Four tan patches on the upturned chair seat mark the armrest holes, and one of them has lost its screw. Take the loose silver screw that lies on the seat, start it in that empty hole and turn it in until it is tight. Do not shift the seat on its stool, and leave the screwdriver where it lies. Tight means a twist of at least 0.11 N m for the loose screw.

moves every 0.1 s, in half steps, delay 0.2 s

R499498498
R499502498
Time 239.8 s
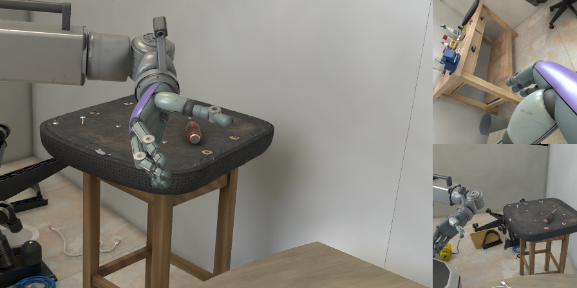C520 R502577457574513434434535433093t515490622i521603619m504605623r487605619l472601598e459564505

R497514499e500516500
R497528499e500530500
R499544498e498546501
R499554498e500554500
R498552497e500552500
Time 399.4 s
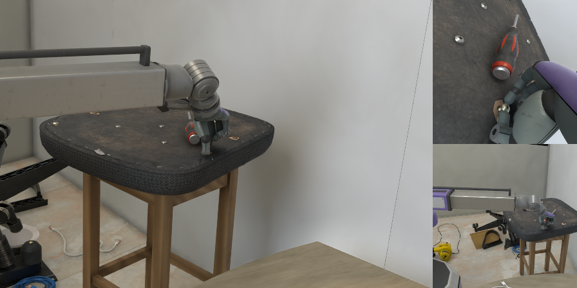C520 R510645623518598498508500600000t517535604i518561604m506536587r491531578l482532570e481594581

R499498498501512502500t501503497i501495497m500499497r500499497l501499498
R499498498501522504500t501507495i501492495m500498496r500499496l501499496
R499498498502536506500i502492495m500498496r500499496l502499496
R498498497505562511500t501508497i502492496m500498496r500499496l502500496
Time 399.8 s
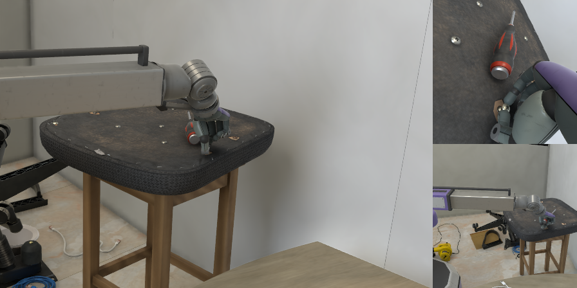C520 R509645623517599497517500599000t518536603i519559603m507535584r491531576l482532568e479594582

R498502497508592516500t501504499i501496499m500498496r500499496l501500496
R497502495512614518500t501502500i500498500m500499496r500499496
R497504495517624518500r500499496
R497504495521626513500
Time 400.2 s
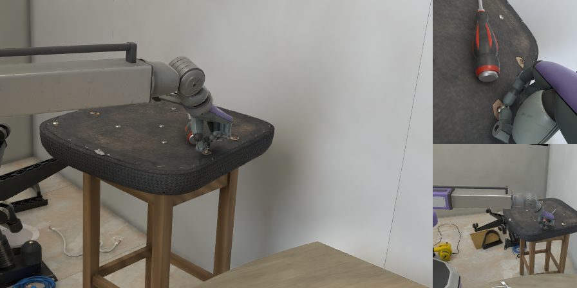C520 R509645623504600496566500575000t517539602i520557602m507533579r491530572l483531563e471593586

R495504496522628507500t501501500m500501500r500500499l500500502
R496504498523628502500
R496504498524628496500
R496504498518602495500
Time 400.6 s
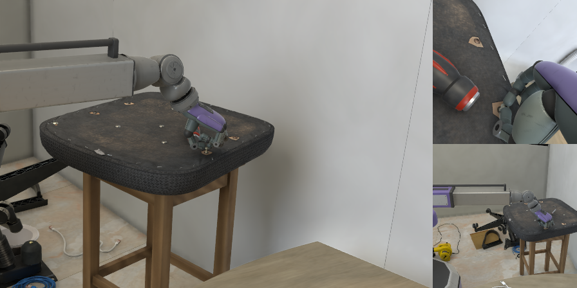C520 R508645623500599511600500500000t517539602i520557602m507534578r492529571l483531563e462594596

R497504499509558496500
R499502498
hold
hold
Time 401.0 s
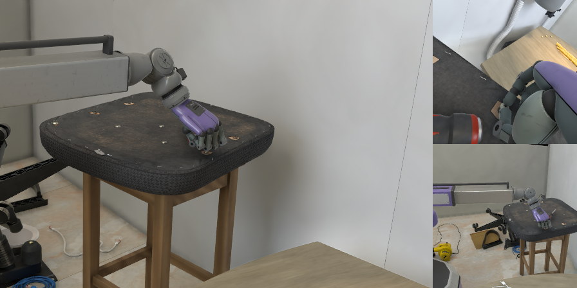C520 R508645623509598517589500455000t517538603i520557602m507534578r492529571l483531563e459595605

R501500497500496500500t500501500i500499500
R501498497498492501500t500500499i500500499r500500499l500500499
R501498497497486502500t500499500i500501500r500500499l500500499
R501496497495476503500r500500501l500500501
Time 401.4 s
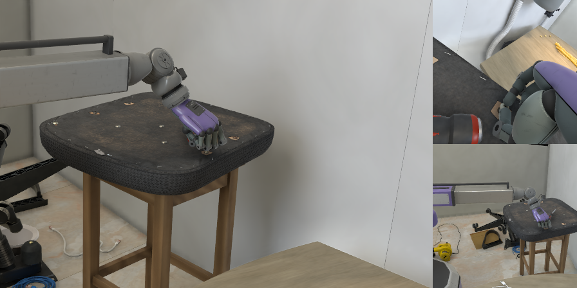C520 R508645623509598517590499457000t518538603i520557603m507534578r492529571l483531563e459595605

R502496499492450503500t500499500i500501501r500500501l500500501
R502496499487422502500t500498500i500502501
R502498499481398501500t500495500i500505501r500500499
R502498499477382498500i499505501
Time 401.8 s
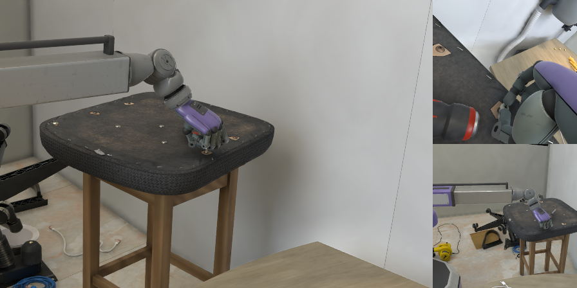C520 R508645623502599513599500487000t518537603i520558603m507534579r492529572l482531563e461594599

R503496501478374493500i499504501
R503496501481374486500m500500501r500500501l500500501
R503496501483372482500i500500501m500501505r500501503l500500504
R501498502487376480500t500500501i500500501m500501503l500500505
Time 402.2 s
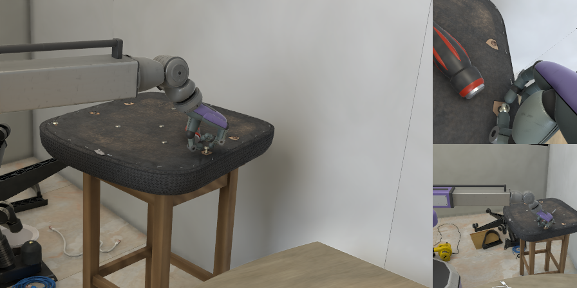C520 R508645622502600497578500563001t518532603i519564604m507534579r492529572l482531563e468593587

R499498503492392481500m500502506r500501503
R500500500497416485500i499500500r500501503l500501502
R499500498500450493500l500501502
R499500498m500501502l500501502
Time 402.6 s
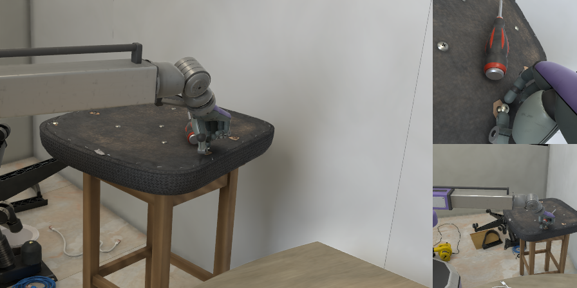C520 R509645623518598497517500599002t518532604i519564605m507536585r492531576l482531568e479593582

Rr500500501l500501503
hold
R499498498500500500500
Rt500504500i501497500
R499498498500502500500t500505500i501495499
